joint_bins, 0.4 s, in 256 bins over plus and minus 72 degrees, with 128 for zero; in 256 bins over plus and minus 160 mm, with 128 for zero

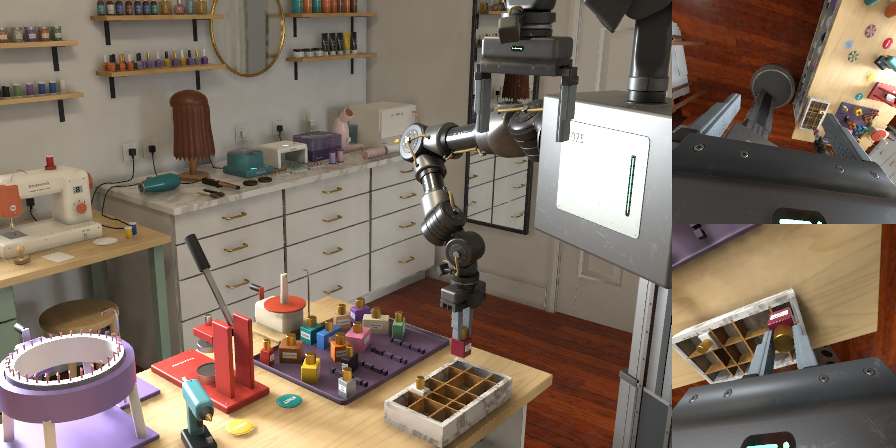R joints 48 76 -118 134 -34 -49 14, 152 -397 141, -1 0 -100, -94 -34 1, 25. L joints 161 16 -123 105 -65 63 -160, 401 149 724, 0 0 -100, 45 -89 0, 110. Torso joints 914. Base. Camera 981 989 881, -33 -90 -28, -94 35 -1

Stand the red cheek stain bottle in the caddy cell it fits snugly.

125 126 128 125 132 128 125 0 128 128 128 128 128 128 128 255 128 128 128 128
